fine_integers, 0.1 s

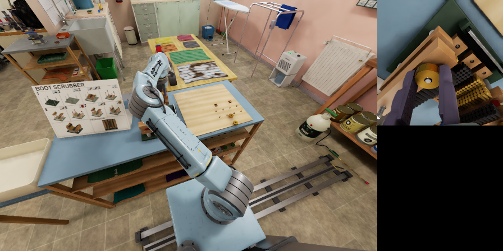R 693 89 146, 0 0 -100, -60 -80 0, 27. Base. Head -19 52. Camera 11 160 665, 59 -20 -78, -32 -95 0
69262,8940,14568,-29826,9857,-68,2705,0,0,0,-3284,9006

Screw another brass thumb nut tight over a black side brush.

69264,8934,14569,-29828,9849,-66,3917,0,13,0,-3290,9003
